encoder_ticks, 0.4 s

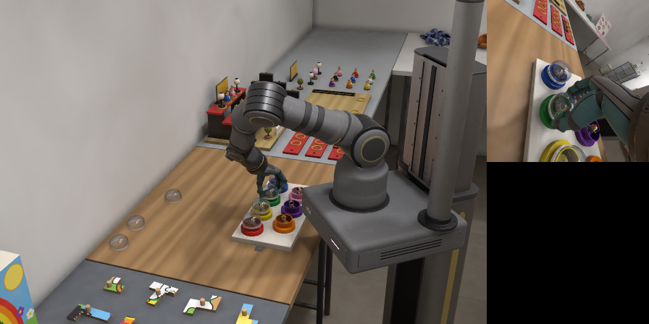R joints 1 59 -52 117 17 42 107, 189 -301 50, 0 0 -100, -96 -26 0, 45, tips 12 9 104, 18 67 105, 3 66 105. Torso joints 552. Base. Camera 686 1103 936, -25 -85 -46, -95 30 -3
2060,2723,1460,3377,2244,2526,3261,45,12,9,104,18,67,105,3,66,105,552,0,0,2048

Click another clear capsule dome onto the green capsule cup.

2052,2710,1449,3382,2238,2534,3258,30,15,38,98,17,49,102,4,57,103,552,0,0,2048
